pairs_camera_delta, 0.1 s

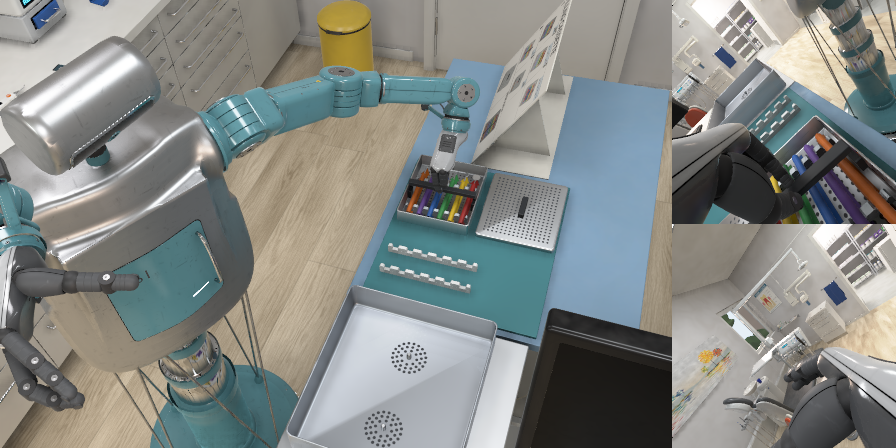R -222 104 640, 95 24 -18, -30 80 -52, 96, tips 15 -12 123, 21 106 124, 4 106 125. L 248 -92 1607, 11 66 74, 35 -72 59, 0, tips 15 -37 124, 16 -60 126, 7 -45 63. Base. Camera 1233, -9 -66 -75

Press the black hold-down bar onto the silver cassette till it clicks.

R: position x=+0 y=+0 z=+0 | L: position x=+0 y=+4 z=+4 rotation rx=-0.1 ry=-0.3 rz=-0.3 grip=-1 thumb thumb_x=+2 thumb_y=-19 thumb_z=-8 index index_x=+4 index_y=+21 index_z=-9 middle middle_x=+0 middle_y=+0 middle_z=+0 | base forward=+0 left=+0 turn_left=+0.0
